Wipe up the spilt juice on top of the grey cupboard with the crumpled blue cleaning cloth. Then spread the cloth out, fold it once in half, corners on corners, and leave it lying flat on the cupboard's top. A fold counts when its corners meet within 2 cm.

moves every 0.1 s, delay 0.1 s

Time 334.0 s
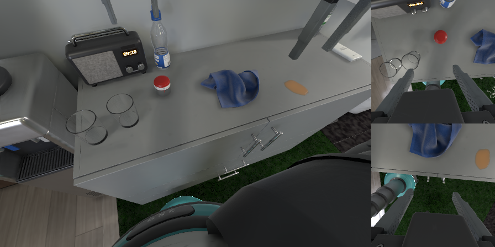C558 R566548323499600500595501533080e606500270 L472539340500600500595500532080e440492282

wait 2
R501501502500501501500
R504503504500502502500
R506505507501503504500
R508507510501504505500e504514501
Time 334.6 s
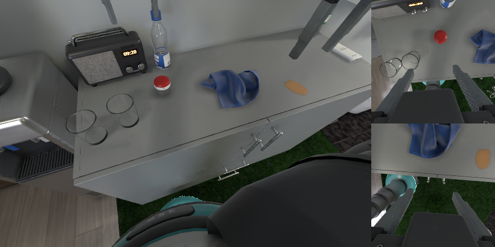C558 R567549324497600500595503531080e607501270 L472539340500600500595500532080e440492282

R509509512500504506500e504519504
R509513514500504507500e504522505
R509516517500505507500e503525507
R508519518499504507500e501526510
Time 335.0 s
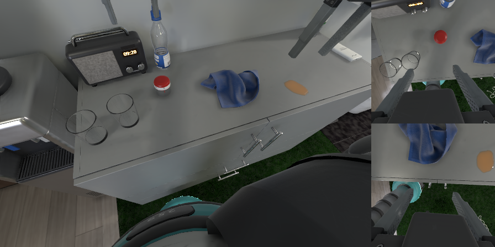C558 R571553330487599501596512525080e609509271 L472539340500600500595500532080e440492282

R505522520498503507500e499526513
R501523522498502507500e496525516
R498524523498501505500e493525519
R495525524498500503500e490521522 Le500499500
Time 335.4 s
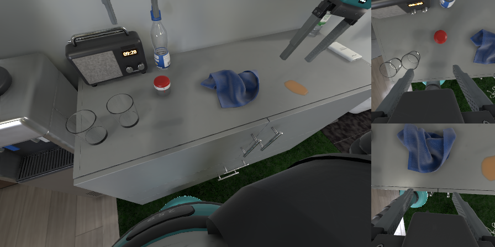C558 R573562339476597500595523520080e608520276 L472539340500600500595500532080e440492282

R491523526498499502500e488516524
R488520528499498500500e483514528
R487517527499496498500e481508529
R488512525499496496500e480502527
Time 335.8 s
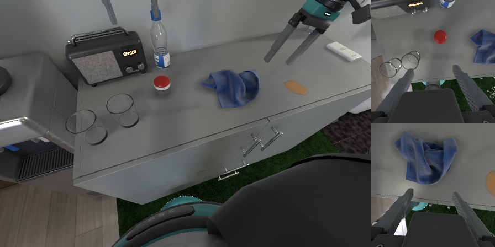C558 R569571349474596497594526521080e602528287 L472539340500600500595500532080e440491282

R489506525500496494500e479496526
R491502524501496493500e479494524
R493498523502496492500e480492521
R496494521502496492500e482489517
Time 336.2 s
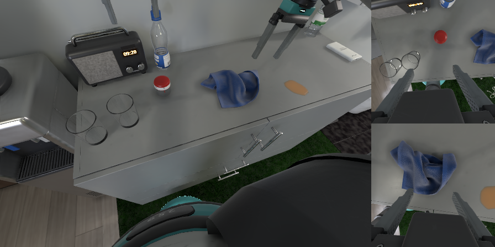C558 R565574361483598495594518528080e593527299 L472539340500600500595500532080e440491282

R498491519503497492500e484489514
R500490516503498492500e486488511 Le500499500
R501490513502498493500e487489509
R501490510502499494500e490491507
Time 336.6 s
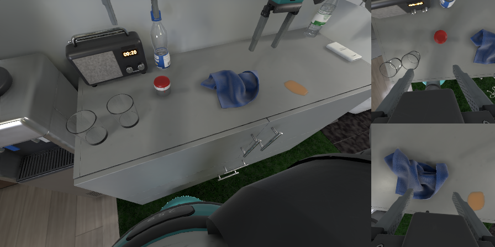C558 R564571369495600498595505532080e585522306 L472540340500600500595500532080e440491282

R501493507502500496500e495494503
hold
R500499501
hold
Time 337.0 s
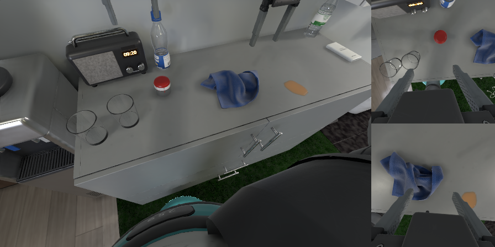C558 R565569372500600500595500532080e582520308 L472540340500600500595500532080e440491282

R500500500
hold
R500500500500500500478 L503503500501502500464
R500500502 L512511499504507499500
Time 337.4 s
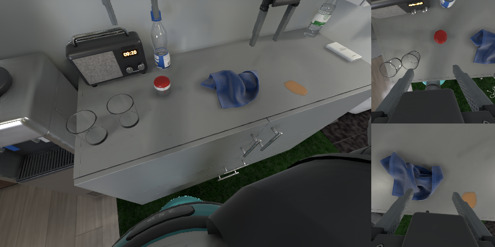C558 R565568372500600500595500532080e582520308 L473540340500600500595500532079e440491282

R500501503 L522521499507512499500
R500501504 L531530499510518499500
R500502504 L539536499512522498500
R499502505 L542539498513523497500
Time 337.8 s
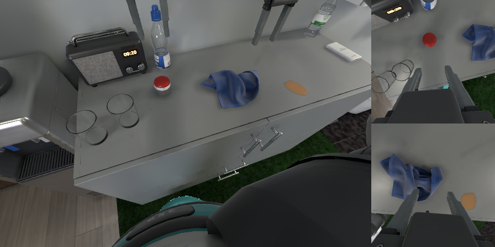C558 R565569373500600500595500532058e581520309 L483550340503599512599496511044e437493282

R499502505 L542539497513524498500
R500503505500499500500 L542539497513524498500
R501505505 L543538497513523498500e508516507
R500506505 L541537497511521498500e511516507
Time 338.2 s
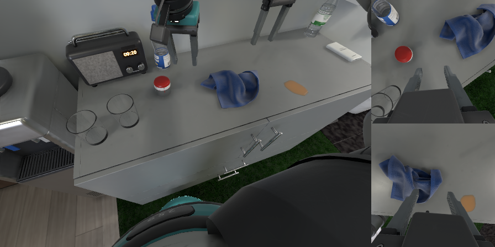C558 R565570375500600500594500533058e578520310 L502567338514595528596494474044e437501285

R499508505 L539535497509518498500e516518509
R500514505 L538534497508514498500
R500522504 L536533496507512499500
R500529504 L535532496506511499500
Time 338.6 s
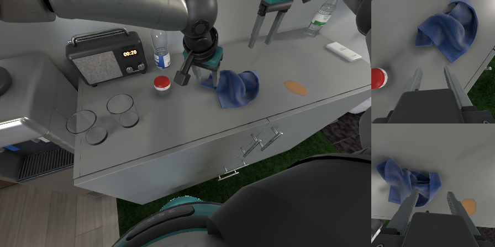C558 R565575377500600500594500533058e576521312 L519583336524590536586497450044e444508289

R500531504 L533530497506510499500
R500526503 L526525498505508499500
R500518502 L518517498503505499500
R500509501 L508508499
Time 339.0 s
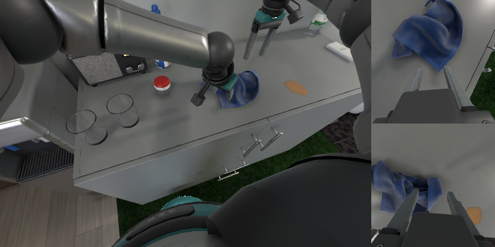C558 R564586379500600500594500533058e575526312 L532595335531587539579500438044e453517291

R500503500 L502502500501501500500
hold
hold
R500500500499500500500
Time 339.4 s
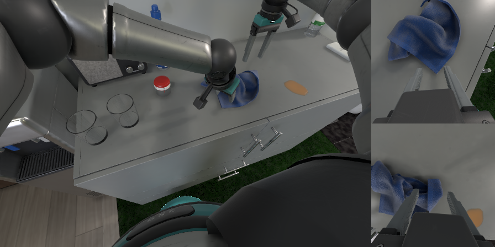C558 R564588379500600501594500533058e574528313 L534596335531586539578501437044e455519291

hold
hold
L499499500
hold
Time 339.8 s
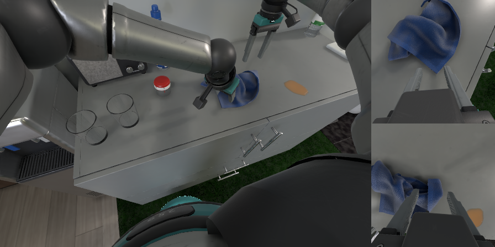C558 R564588379500600500594500533058e573528313 L533596335531586539578501437044e455519291

hold
hold
R501505500 L507509505
R502510500 L513518510
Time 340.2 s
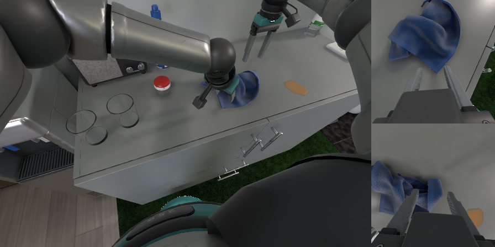C558 R564588379500600500594500533058e574528313 L533596335531586539578501437044e455519291

R503517500 L515523510499500499500
R502521499501500500500 L512522509e515525499
R500521499 L506518505e509521499
R500519500e498505500 L502512501e505512500
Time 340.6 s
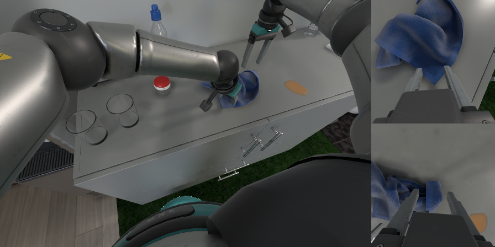C558 R565595379500600500594500533058e574530312 L539605339532587538578499437044e461528291

R500518500 L499508501e502508500
R500517500 L500507500e500510499
R500518499 L500505500e498510499
R499516500 L499504500e500508500
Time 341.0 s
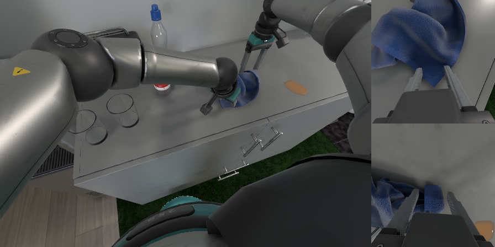C558 R566603379500600500594500533058e573533313 L539608339532586539578499437044e462533291

R499510500 Le500506500
hold
R501501500
hold
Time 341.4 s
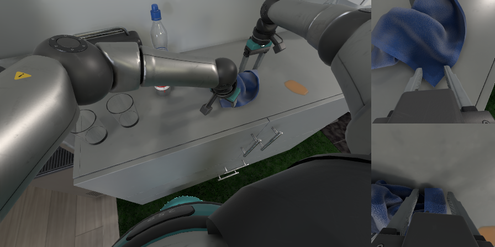C558 R565607379500600501594500533058e572535313 L540608339532586539578499437044e462534291

hold
hold
R501501501
hold
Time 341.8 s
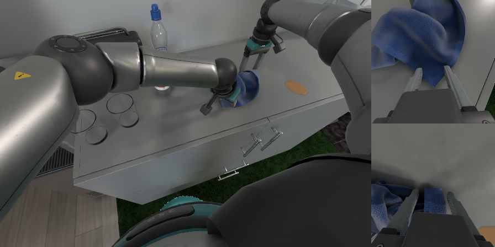C558 R565607379500600501594500533058e572535313 L540608339533586539578499437044e461534291

hold
hold
hold
R500501500500500499460 L499503500500500501490
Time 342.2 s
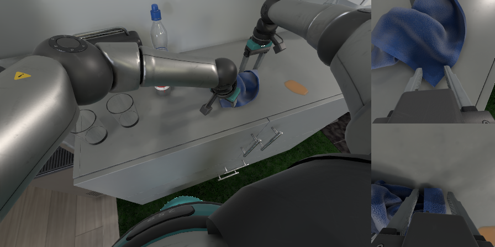C558 R565607379500600501594500533058e572535313 L540608339533586539578499437044e461534291

R501501500500500499460 L500503501500500501490
R501501499500500500460 L500503501499500501490
R501501499500500500490 L500503501499500501490
R501501499500500500490 L501503501500500500490
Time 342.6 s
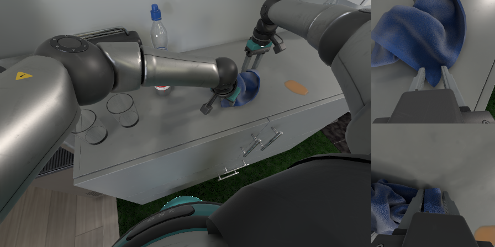C558 R566607379500600500594500533033e572535313 L540608340532586539578499437028e462534291

R500500500500500500490 L500503500500500500490
R499500501500500500490 L499503499499499501490
R500500502500500500490 L498502499499499501492
R500500502500500500490 L498502498500500500493
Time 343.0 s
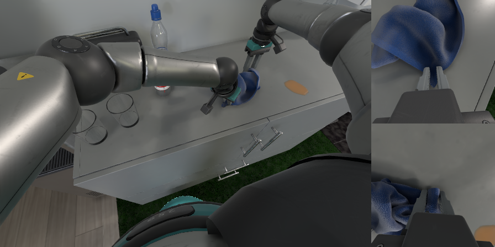C558 R566607379500600500594500533024e572535313 L540608340532586539578499438009e462534290

R499500502500500500490
R499500502500500500493 L498503498499500501495
R500500501500500500495 L498503498499500501500
L499503499
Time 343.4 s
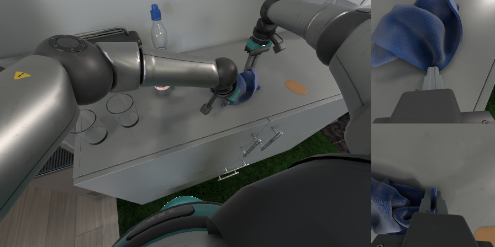C558 R565607379500600500594500533008e571535313 L539608339532586539578499437000e461534291

hold
hold
L500498500500500501540
L500492500500500501540
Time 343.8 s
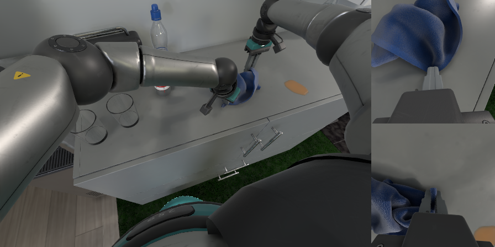C558 R565607379500600500594500533008e571535313 L539608339532586539578499437000e461534291

L501488500500500500540
L501487500500500500534
L500490500
L500495500
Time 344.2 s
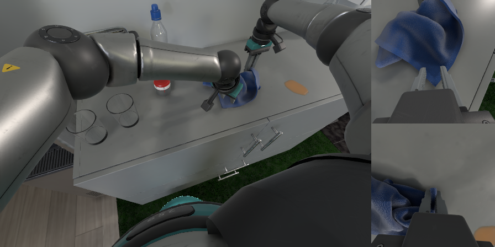C558 R565607379500600500594500533008e571535313 L540603339531586539578500437033e461532291

L500497500
L500497500
hold
hold
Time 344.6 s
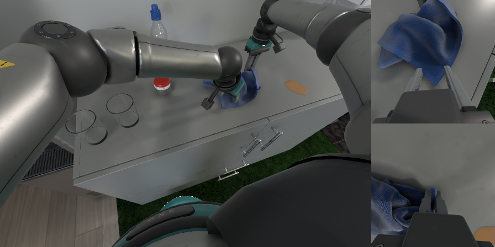C558 R565607379500600500594500533008e571535313 L539602339531587539578500437044e461531291

hold
L503506503
L505511506499500500500
L505512504
